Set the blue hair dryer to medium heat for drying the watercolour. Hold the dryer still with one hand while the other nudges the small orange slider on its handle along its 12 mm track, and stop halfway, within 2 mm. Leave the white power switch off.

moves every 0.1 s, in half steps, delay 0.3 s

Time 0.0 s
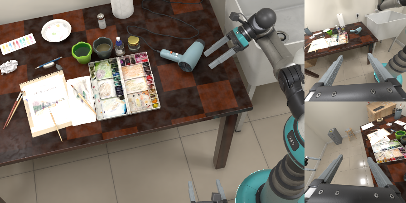C558 R535811480420551468490542590080e596839531 L528846382493549587600505505079e591847319

hold
R498508507502502499500 L501502508
R494522519501504497496 L501508521500500500495
R487540538503506495500 L501516542498498501500
R481558557506510492500 L502522563497498499489
R478570568508512491500 L500526578497496499500
R478576573508514491496 L500530584497496499493
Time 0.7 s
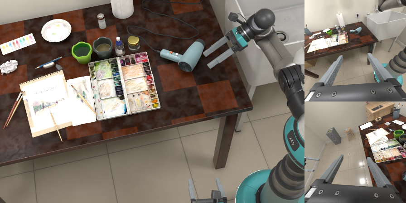C558 R534814483420552470493541591076e597841530 L528847385493549587600505505075e591848319

R478576573507514489500 L501532586
R476576573509514489500 L502532588498496501494
R476578575510514491500e539530483 L502530588497496499500
R477578577508514491496 L502530588497496499493
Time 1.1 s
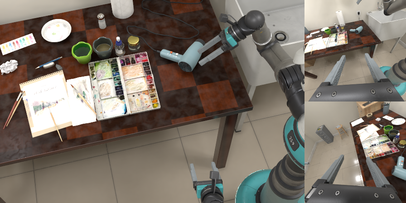C558 R529830498422559480504536593072e603854526 L529853402491551586600504508061e589852324

R476578575508516491500 L502532588498496501500
R476578573508516491500 L502532588497496499494
R476576575508514491500 L501530586497496499500
R476576575510514491496 L501530586498496501493
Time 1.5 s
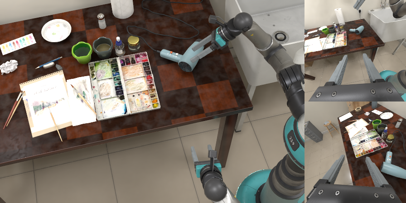C558 R524848515426566492516530594068e610861522 L529860422489552585599504510048e584856332

R476578575510514491500 L502532588498496501500
R476576575508514491500 L502532588496496499494
R476576575508516491500 L502532588
R474574574508516491500 L501532586498496501493
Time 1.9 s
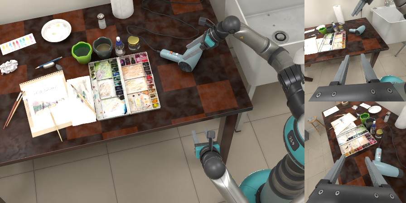C558 R519866532431572504528521594064e614863520 L530867441487553584599504512035e578860342

R474576574508514491500 L503532585497496499500e490516571
R474576576508514491497 L503530585497496499495
R478564566508514493497 L501526573
R483548550507510496500 L500518552498498501500
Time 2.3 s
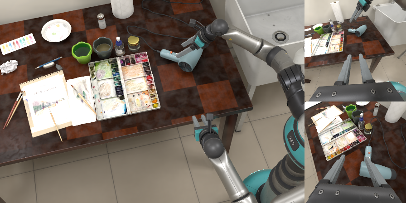C558 R515883548438577516540513591064e612863520 L530874461486555582599504515022e574862356

R487528532503506497500 L500512532
R492512515502504499500 L501506516
R497502505
hold
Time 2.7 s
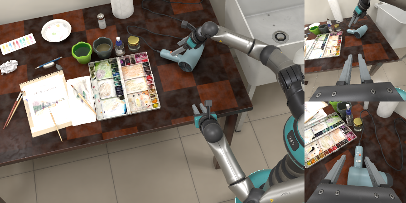C558 R511897561444579524547506588061e606862521 L530878475485557581599503516017e572864370

hold
R498502501
R499512503
R497526505
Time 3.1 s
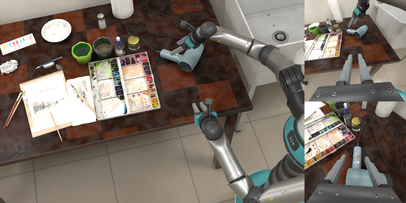C558 R511898563445579525548506587061e605862521 L531879476484557581599504516017e572864372

R497550509503502501500
R494566513504502501500
R492562509
R492546507
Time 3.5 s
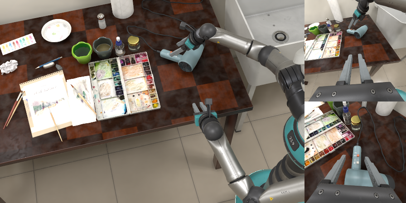C558 R510902564444579526548505587061e605863520 L531879476484557581599504516017e572864372

R495534504
R496524501
R498516501
R498508501
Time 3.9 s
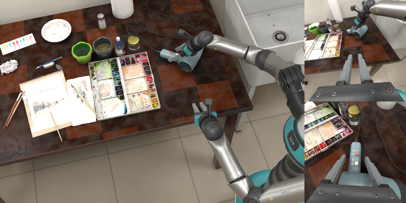C558 R509914566445579528549504587061e602865518 L531879476484557581599504516017e572864372

hold
R500500500
R500500500500500500460
R500500500500500500460
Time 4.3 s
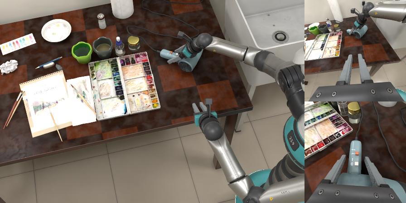C558 R509917566445579528549504587061e601866517 L531879476484557581599504516017e572864372

R500500500500500500460
R500500500500500500460
R500500500500500500462
hold
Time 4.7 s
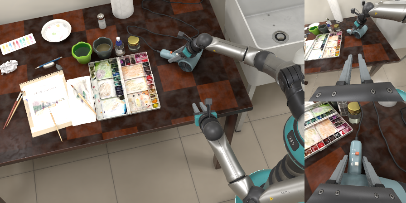C558 R509917566445579528549504587042e601866517 L531879476484557581599504516017e572864372

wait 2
R501488497
R504474492501498502500 L499502503
R508456479503490501500 L499504504
R512446458505482503500 L500506506
R517450442508474504500 L501506508
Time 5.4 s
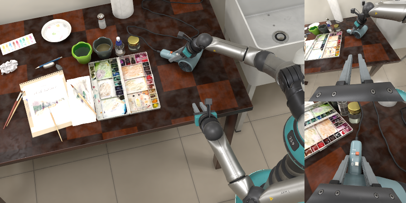C558 R509917566445579528549504587038e602866517 L530879476484557581599504516017e572864372

R521462428508468506500 L500508513
R521470417506466506500 L499510515
R523476410506466506500 L499512515
R528480405506468506500 L497514518
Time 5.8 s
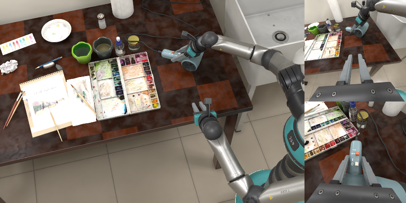C558 R511907557439576523538502593038e610866518 L530880478484557581599504516017e572864373

R529484402506470506500 L498516520501498502500
R528488400506474504500 L497514518
R528492400506476504500 L497512518
R530494400505478503500 L497512516
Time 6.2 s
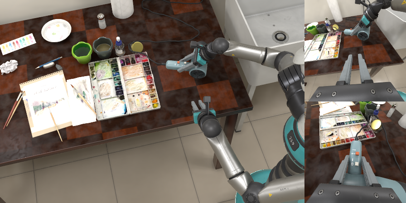C558 R516902538431572511514499599038e622867515 L530883482485557581599503516017e572864376

R529496404503482503500 L498510513
R529498404503486503500 L499506509
R527498409503488501500 L498506507
R522498425503492501500 L497504505
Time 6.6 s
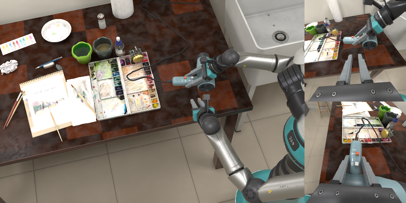C558 R522900516428569501496495600038e632869510 L529886486484556581598504517017e573864380

R515500449500494500500 L499502504
R508498472500496500500
R503498491
hold
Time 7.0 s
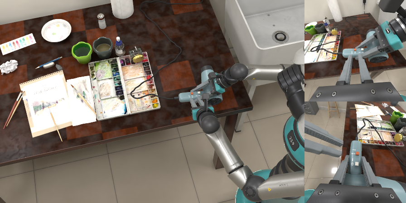C558 R528900497427568496488492599038e638873503 L529887487484556581598504517017e573864382

R502500499
hold
hold
L499502509498500501500
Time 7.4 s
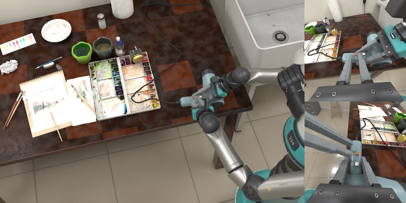C558 R529900493426567494486493599038e639873502 L529887488483556581598504517017e573864382

L500504519496502501500
L499508523
L497512522499500503500
L497510518
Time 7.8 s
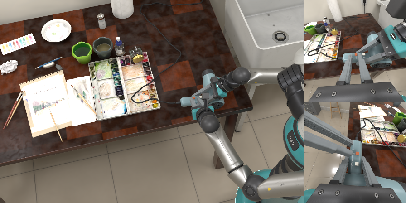C558 R529900493426568494486493599038e639873502 L529887488483557581598504517017e573864383

L497506511e497492509
L493502504e492486501
L489500499e489486497
L491500497
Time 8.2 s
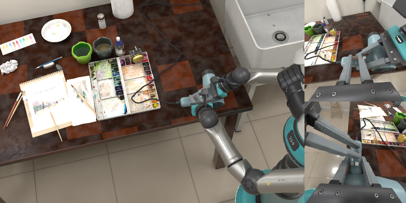C558 R529901493426568494486493599038e639873502 L528889493483558580598506516017e573863388

L491500497
hold
L497498499
hold
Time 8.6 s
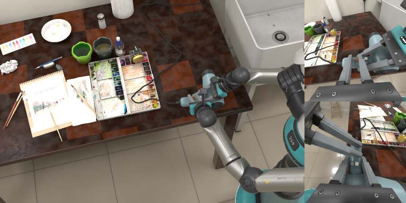C558 R529901493426568494486493599038e639873502 L527890494483558580599506516018e571860388

hold
hold
hold
hold
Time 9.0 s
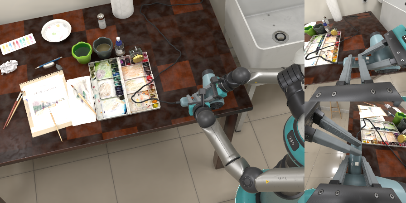C558 R529900493426568494486493599038e639873502 L526890493483558580598506516017e571860388

L501498497
L506494492
L510484478
R501498502 L510472461
R501496508501506497500 L512454441
R502496518499512498500 L515444425500500500508
R502494533497522497500 L518440420
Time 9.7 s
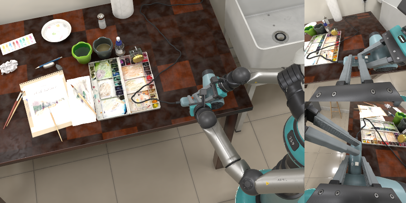C558 R529901493426568494486493599038e639873502 L527888491483558580598506516017e571860385

R502494546496530495500 L520440420499502498515
R502494550496532495500 L520438420
R503494554496534495500 L519438418500500500508
R503494554496536493500 L520438420
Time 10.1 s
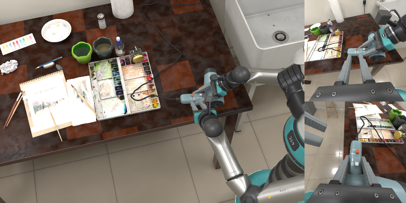C558 R529900497427568500495495600038e638875500 L530877476482558580598507517025e569860369

R502496552494536494500 L519440422499502498508
R502496552494534496500 L515450436
R502496552496534493500 L512462454502502499508
R502496552496536493500 L505480477
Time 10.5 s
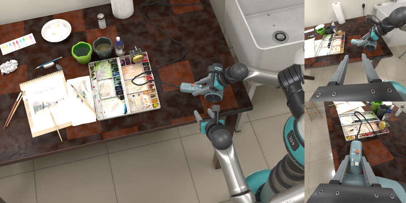C558 R529899509432571516521498598038e634879497 L534863458482558580598507517041e570856354

R502496550496536495500 L500494494500500500508
R502498550494534496500e464500512
R501498548494532494500e473482540 L502500499500500500508
R500498540496526495500e481474546 L500500500
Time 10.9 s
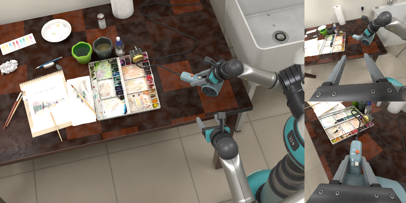C558 R530898520441575530546501589038e626882496 L536855447483557580598506516056e572852345

R502500527496518495500e488480533 L500500500500500500508
R502500512497510497500e491490518
R501498504499506498500e494496508
hold
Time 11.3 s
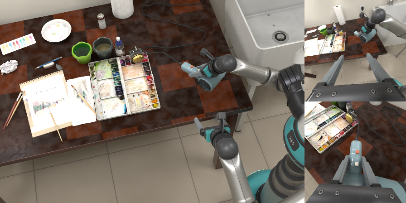C558 R530898530451578540566503575038e620879502 L536855447483558580598506517072e572852345

hold
hold
hold
hold
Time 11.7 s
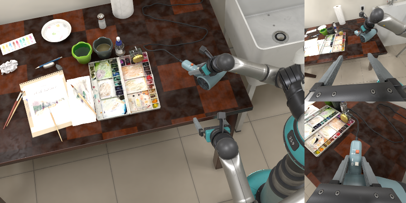C558 R530898532454578542570503571038e619878504 L536855447483558580598506517079e572852345

R491500518
R480500540499500498500
R467502568
R459506587
R455512595
R455520593500500500500
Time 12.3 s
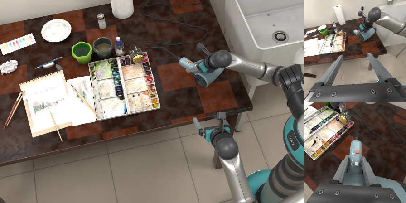C558 R527899538454579542570503571038e617877505 L536855447483558580598506517079e572852345

R455534588
R460548576500500500500
R471554554
R485550530
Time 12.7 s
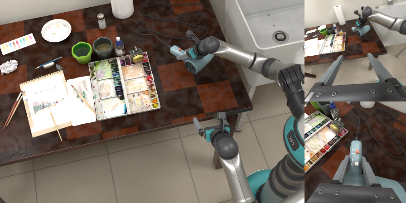C558 R517903559454579541570503571038e608872512 L536855447483558580598506517079e572852345

R494538513
R499526503
R502516499
hold
